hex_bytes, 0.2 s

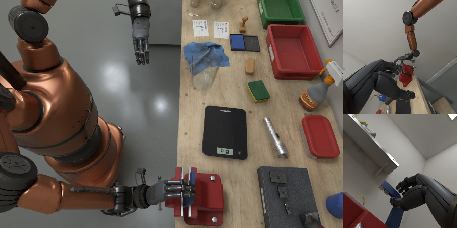R 46 638 133, 98 18 5, 18 -98 -1, 24, tips 13 23 104, 17 59 105, 4 59 105, -10 59 102. L -101 550 533, 5 93 -37, -6 38 93, 59, tips 13 -3 105, 17 -76 105, 4 -75 105, -10 -76 102. Camera 822, 0 87 50, 100 0 0

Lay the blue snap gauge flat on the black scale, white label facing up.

7FE802831800800800CB58048197FD8007E28008007F2803800800800800800800800800800420800800800800800800800800800800800800
